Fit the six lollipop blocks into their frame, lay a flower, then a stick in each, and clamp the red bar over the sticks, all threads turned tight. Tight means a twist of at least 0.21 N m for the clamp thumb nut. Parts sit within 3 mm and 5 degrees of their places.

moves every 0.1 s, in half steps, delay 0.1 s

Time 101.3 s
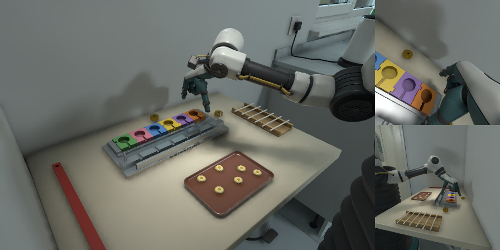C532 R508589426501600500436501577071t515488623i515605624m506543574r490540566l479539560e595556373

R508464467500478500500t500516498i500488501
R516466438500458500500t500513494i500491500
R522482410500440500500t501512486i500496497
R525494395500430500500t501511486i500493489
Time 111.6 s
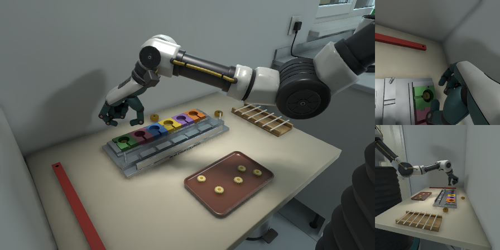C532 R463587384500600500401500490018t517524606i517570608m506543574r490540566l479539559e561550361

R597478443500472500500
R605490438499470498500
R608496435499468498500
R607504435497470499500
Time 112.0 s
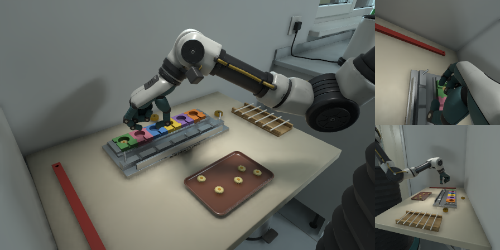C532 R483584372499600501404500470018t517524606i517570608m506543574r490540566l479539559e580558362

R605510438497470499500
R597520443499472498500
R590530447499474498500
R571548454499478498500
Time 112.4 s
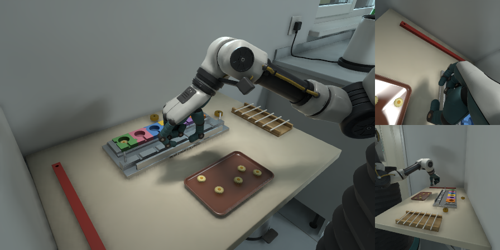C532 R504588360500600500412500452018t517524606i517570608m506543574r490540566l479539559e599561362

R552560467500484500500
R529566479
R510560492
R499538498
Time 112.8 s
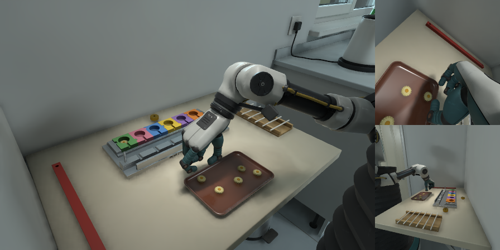C532 R511601356500600500416500446018t517524606i517570608m506543574r490540566l479539559e607563357

hold
hold
hold
hold
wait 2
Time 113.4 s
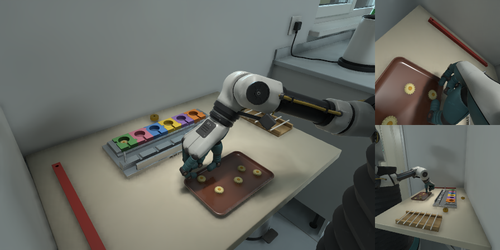C532 R511603356500600500416500446018t517524606i517570608m506543574r490540566l479539559e607563357

R497498499
hold
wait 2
R499514498t501505500i501495500
R499528498
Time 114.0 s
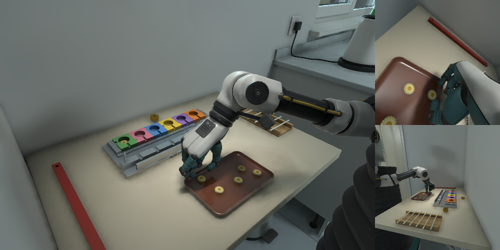C532 R510603356500600500416500446018t517524606i517570608m506543574r490540566l479539559e607563356

R499524498499498498500i501495500
Ri500495500
R499498498500500500500i500495500
Rt500502500i500495500
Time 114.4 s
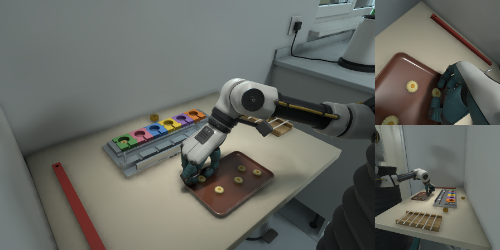C532 R510607356500600500416500445009t518529606i518563608m506543574r490540566l479539559e606563356

Rt500503500i501495500
Rt500501500i500499500
Ri500499499m500500499r500500499l500500499
Rm500500497r500500498l500500498
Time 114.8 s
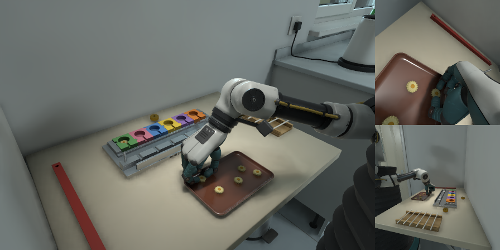C532 R510607356500600500416500446007t518530606i518560608m506543574r490540566l479539559e606563356

Rt500502499i500497499r500500497l500500497
Rm500500497
R499496498r499501498
R499490498
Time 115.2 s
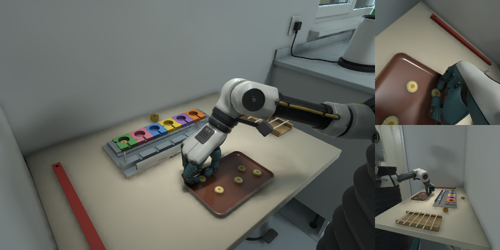C532 R510607356500600500416500446006t518531606i518560608m506543570r490540563l478539556e606563356

R499470498
R494448502
R480434515500504500500
R461436533500506500500
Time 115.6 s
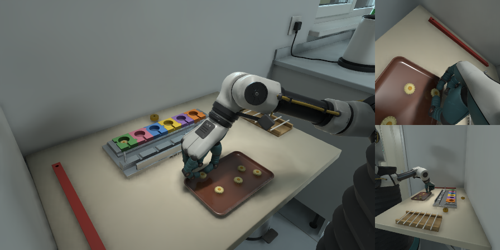C532 R510600357500600500416500446005t518531606i518560608m506543570r490541562l478539556e605562359

R440452553500510500500
R422468568500514500500
R409480579500516500500
R402488583500516500500
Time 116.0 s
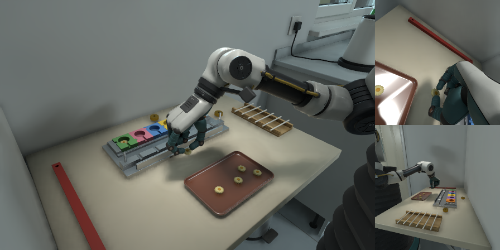C532 R496591368500600500412500453005t518531606i518560608m506543570r490541562l478539556e590558368

R401496586500516500500
R403500585501518502500
R411512580503516501500
R423524569503514501500
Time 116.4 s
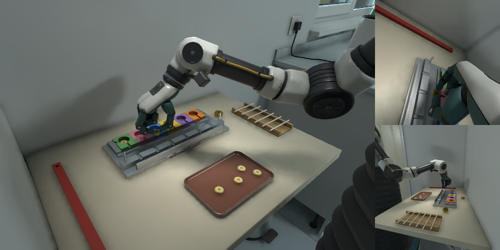C532 R476591387500600499407500464005t518531606i518560608m506543570r490541562l478539556e569550371

R449540543503510501500
R476548521
R493538505
hold
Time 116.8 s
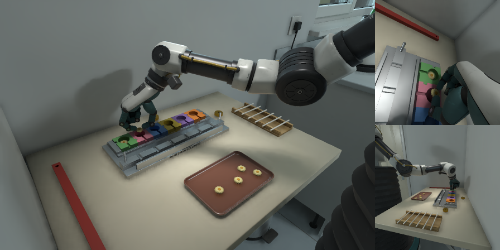C532 R467600395501600499405500469005t518531606i518560608m506543570r490541562l478539556e559544370

hold
hold
R503498497
hold
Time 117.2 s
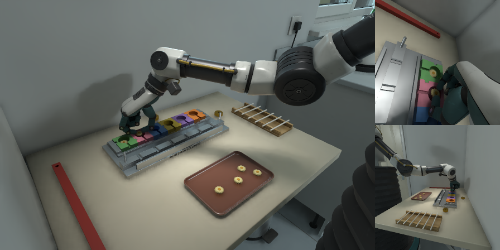C532 R466601395500600500405500469005t518531606i518559608m506543570r490541562l478539556e560545369

Ri500499499
Ri500499500
R504498499t500498500i500502500
Rt500495501i500504500
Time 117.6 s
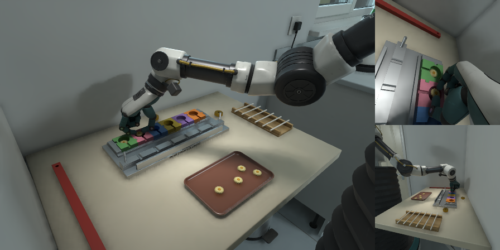C532 R467601395500600500405500469005t518531606i518560608m506543570r490541562l478539556e560545369

R502494499t499491501i498511500m500500501r500500501l500500501
R501490497t499495500i498512500m500500503r500500502l500500502
R501482497m500500503r500499503
R503474497i500502500m500500503r500500502l501500502
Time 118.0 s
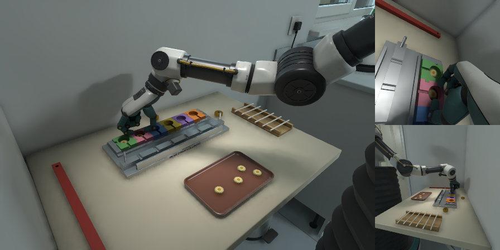C532 R467600395500600500405500469018t517524606i517571608m506543572r490541563l478539558e560545370

R503474497i500498500r500500502
R501484497r500500501
hold
hold
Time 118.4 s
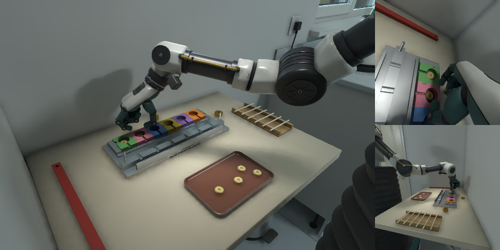C532 R467597395500600500405500469018t517524606i517570608m506543574r490541565l479539559e560545370

hold
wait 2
R503494497
hold
R504496499
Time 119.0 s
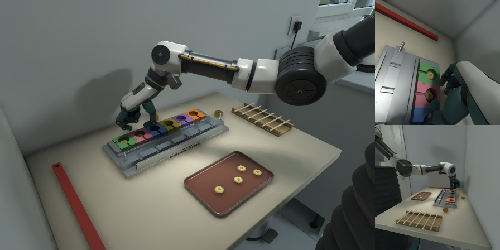C532 R467597395500600500405500469018t517524606i517570608m506543574r490541566l479539559e561545370

hold
hold
R516474492500492500500
R536454483500482500500
R568458470500466500500
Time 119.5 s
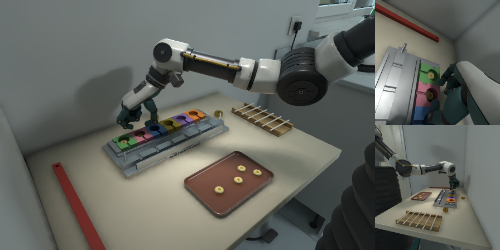C532 R470593394500600500407500464017t517524606i517570608m506543574r490541566l479539559e564546372

R594480459500452500500
R611492453500442500500
R614496450499438498500
R612498450497438499500
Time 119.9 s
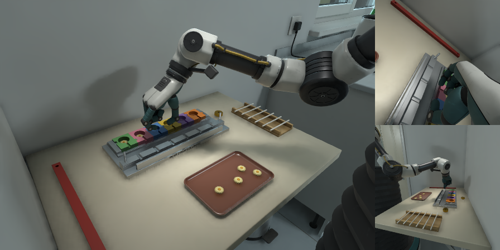C532 R490590385500600501427500432017t517524606i517570608m506543574r490541566l479539559e582549380

R612498450497440499500
R614498450499440498500
R612498450499440498500
R612500450497438499500
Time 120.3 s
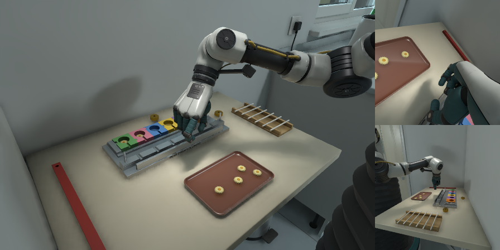C532 R513590375500600501461501408017t517524606i517570608m506543574r490541566l479539559e598547388

R606506452497442499500
R597520456499448498500
R582534463499454498500
R555550475499470498500
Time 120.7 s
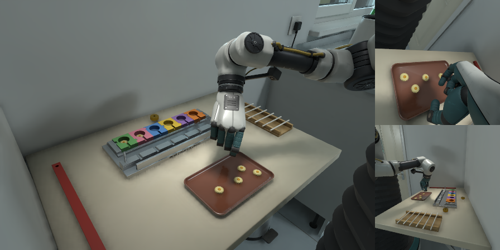C532 R533594367500600500498500400017t517524606i517570608m506543574r490541566l479539559e609546389

R527558486499484498500
R509540495
R499514498
hold
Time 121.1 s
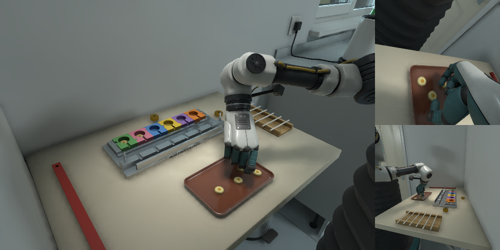C532 R537602365500600500505500400017t517524606i517570608m506543574r490541566l479539559e610550383

hold
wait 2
R497498499
hold
R497498499
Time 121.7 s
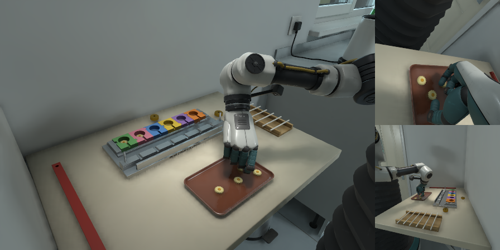C532 R536603365500600500505500400017t517524606i517570608m506543574r490541566l479539559e610550383

hold
hold
hold
R499516498t501504500i501495500
R501530496
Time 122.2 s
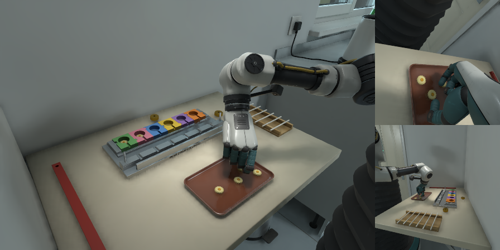C532 R536604365500600500505500400016t517525606i517569608m506543574r490541566l479539559e609551382

R501524496i501495500
Rt500502500i500495500
Rt500502500i500495500
Rt500502500i500495500
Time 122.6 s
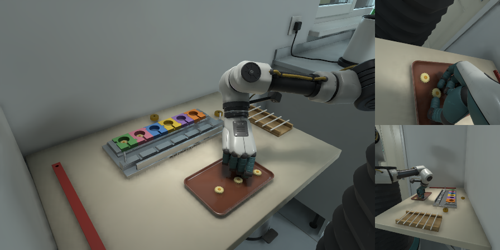C532 R536607365500600500505500400009t517529606i518562608m506543574r490541566l479539559e609553379

Rt500503500i501495500
Rt500499500i500499499
Rt500501499i500499498m500500499r500500499l500500499
Rt500502499i500497498m500500497r500500498l500500498
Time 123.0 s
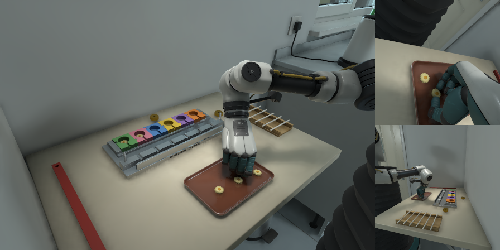C532 R536607365500600500505500400007t517529606i518560607m506543574r490541565l479539559e609553379

Ri500498500r500500497
Rm500500497l500501498
R499496498r500500498
R499490498
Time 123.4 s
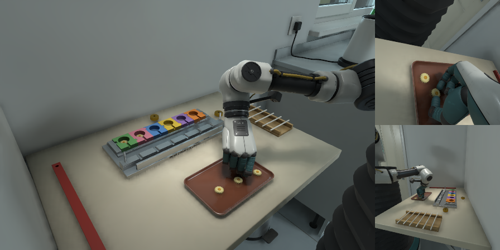C532 R536607365500600500505500400006t517531606i518560608m507543570r490541562l478540556e609552380

R499470498
R496448501500502500500
R481438511501512502500
R465438521500522500500
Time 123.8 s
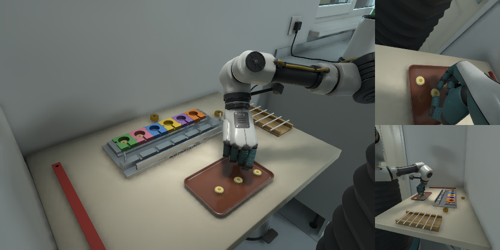C532 R535598366500600500502500400006t517531606i518560608m507543570r490541562l478540556e610548386

R444450532498534501500
R428466542498544501500
R416480551500552500500
R411490554500556500500
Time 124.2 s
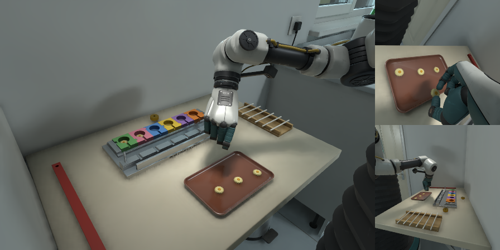C532 R521591375500600500473500404006t517531606i518560608m507543570r490541562l478540556e603543392

R407496556500558500500
R405498556500560500500
R404498559503560501500
R406498558503560501500
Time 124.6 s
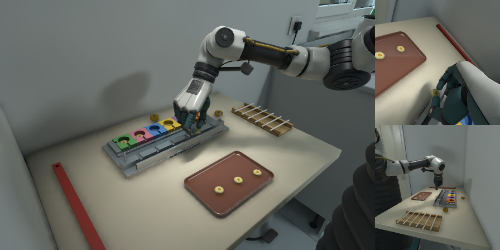C532 R502590387500600499436499424006t517531606i518560608m507543570r490541562l478540556e592545388

R408500558503560501500
R407502556503558501500
R414514551503554501500
R426528543503546501500
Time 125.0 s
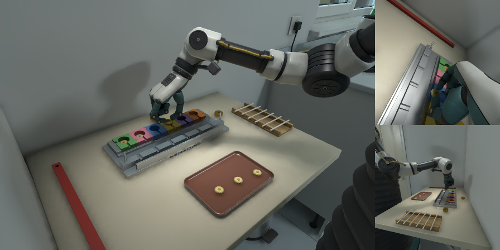C532 R483592399500600499411500455006t517531606i518560608m507543570r490541562l478540556e577546382

R452542527502532499500
R477548512502516499500
R497536503503506501500
hold
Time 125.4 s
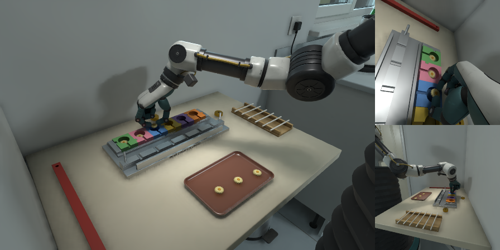C532 R476600403500600499405500469006t517531606i518560608m507543570r490541562l478540556e569546377

R503498497
hold
hold
hold
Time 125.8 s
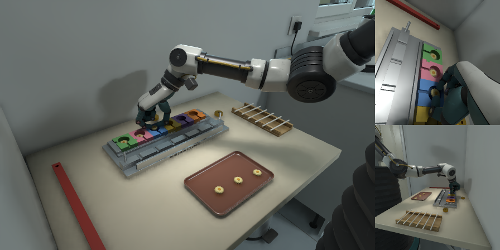C532 R476601403500600500405500470006t517531606i518560608m507543570r490541562l478540556e569546377

hold
R504496499
hold
hold
hold
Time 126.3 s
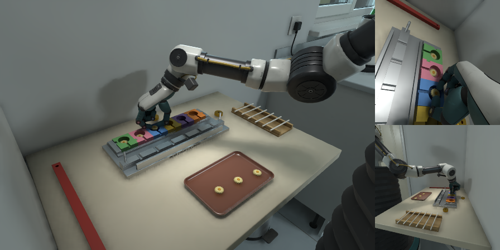C532 R477601403500600500405500470006t517531606i518560608m507543570r490541562l478540556e570546377

R501496497
Ri500499500
Rt500499500i500501500
Rt500496502i500503500
R501492497t499494502i499506500
R501486497t500494501i499510500m500500502r500500502l500500501
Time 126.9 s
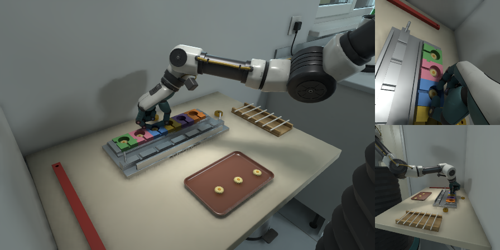C532 R477601403500600500405500470009t517529607i518561608m507543570r490541562l478540556e570546377

R503476497m500500503l500500502
R503472497t500498499m500500503r500500502
Rm500500502r500500502
R501490497t500500499m500500502r500500502
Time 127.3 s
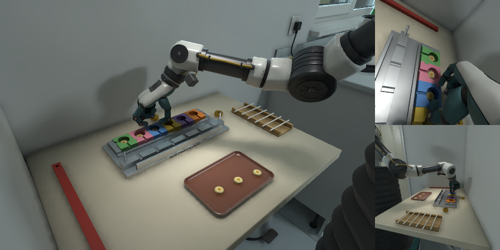C532 R477597403500600500405500470018t517524607i517570608m507543573r490541564l478540558e571546378

Rl501499501
hold
R503494497
R511476488500496500500
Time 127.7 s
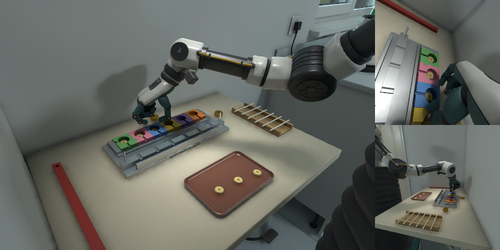C532 R477596403500600500405500470018t517524606i517570608m507543574r490540566l479539559e571546378

R520458474500490500500
R541462448500480500500
R558480424500470500500
R571492412500464500500
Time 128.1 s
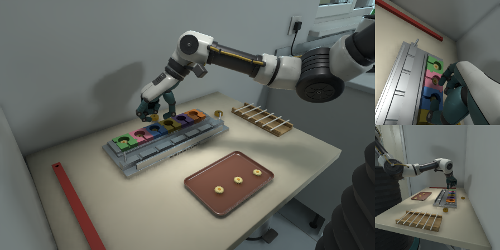C532 R484591394500600500409500458018t517524606i517570608m507543574r490540566l479539559e580549379

R573496407500462500500
R574498404499462498500
R574500404499462498500
R573500405499462498500
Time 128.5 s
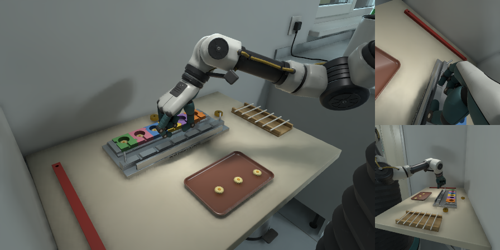C532 R499590375500600501424500435018t517524606i517570608m507543574r490540566l479539559e593553378

R571500405497462499500
R569502406497462499500
R568510410499464498500
R560524422499468498500
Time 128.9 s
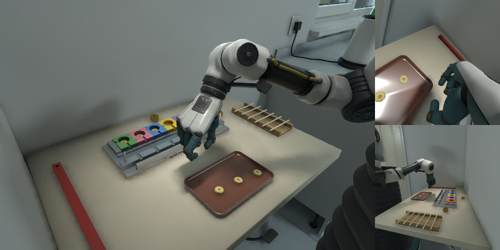C532 R513591356500600500443500418018t517524606i517570608m507543574r490540566l479539559e601558370

R547538435499474498500
R530550458500484500500
R514552480
R504534494500498500500
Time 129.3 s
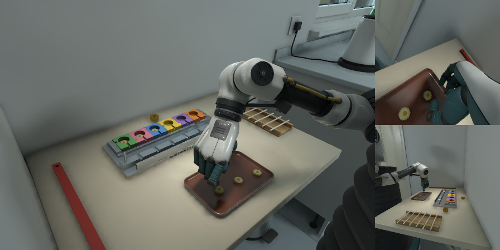C532 R520601347500600500454500411018t517524606i517570608m507543574r490540566l479539559e606562358

hold
hold
hold
R499498496
R499500496t500505500i500495500
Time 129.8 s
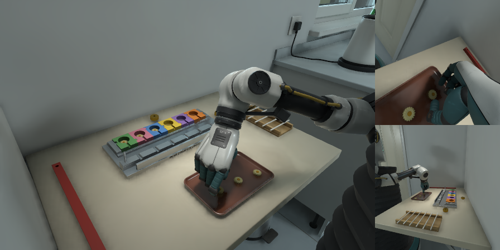C532 R520602347500600500454500411018t517524606i517570608m507543574r490540566l479539559e606563358

R497514497
R497528499i500495500
R497524499i501494500
hold
